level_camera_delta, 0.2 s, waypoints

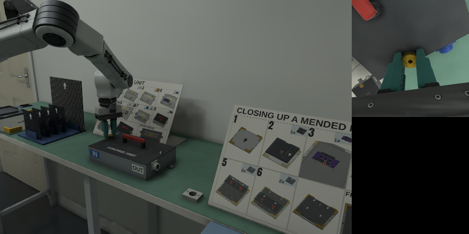R -261 375 994, 0 100 0, -81 0 -58, 22. Base. Camera 452, 0 29 96, 100 -1 0

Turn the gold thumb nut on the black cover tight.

R500500500500505500515
